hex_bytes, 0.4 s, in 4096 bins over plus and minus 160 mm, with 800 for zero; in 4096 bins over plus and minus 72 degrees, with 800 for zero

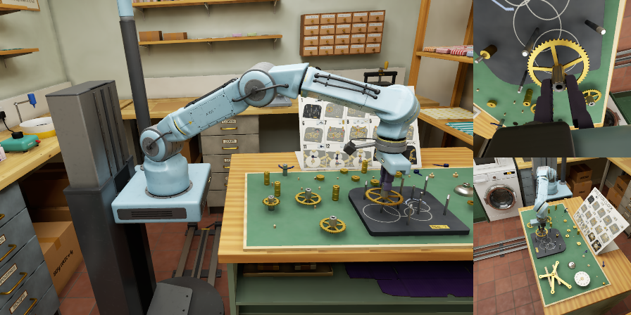R 357 371 703, -1 100 0, -8 0 -100, 17. Base. Camera 482, -2 38 93, 100 5 0

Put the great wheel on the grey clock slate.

8047FD877800800800FFF800800800
